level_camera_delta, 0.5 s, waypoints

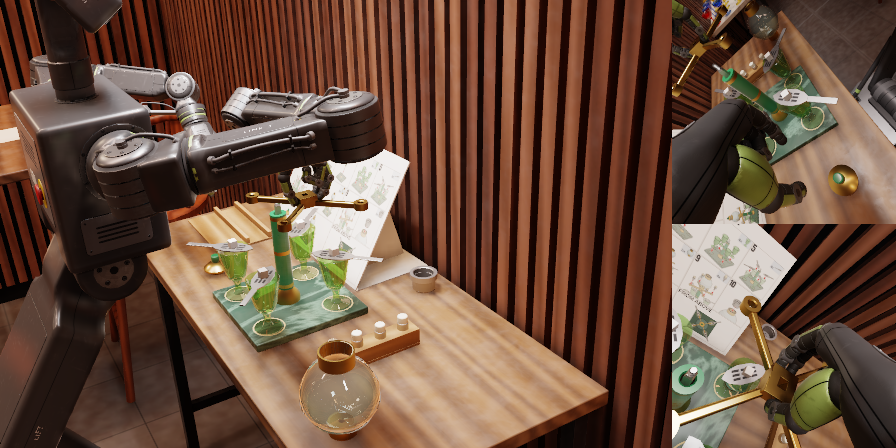R -98 581 1349, 1 100 1, 88 -1 48, 31, tips 15 23 124, 23 70 125, 6 70 125, -10 43 56, -22 42 50. L -335 644 1587, 0 100 0, -49 0 87, 30, tips 15 -16 125, 15 -78 126, 7 -44 74, -10 -40 66, -21 -39 60. Base. Camera 858, -3 43 90, 100 7 0

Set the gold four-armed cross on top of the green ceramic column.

R438478560502500501485t502515497i500492498m500493498r499499500l500500500 L500500500500500500500t500500500i500500500m500500500r500500500l500500499 B499500500
